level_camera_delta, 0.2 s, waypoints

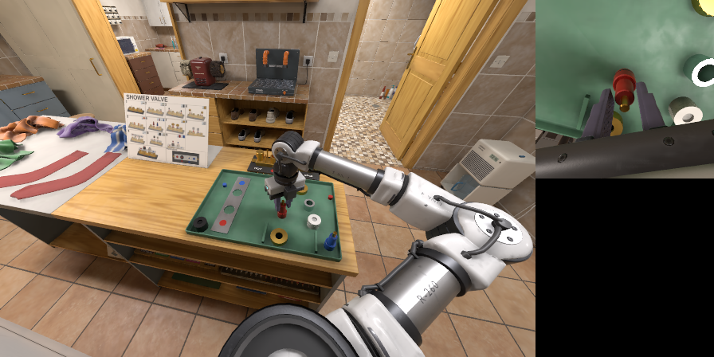R 50 460 381, 0 100 1, 92 0 39, 29. Base. Camera 1381, 0 67 74, 100 0 0

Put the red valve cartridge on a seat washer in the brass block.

R500500500500500500471 B500500500
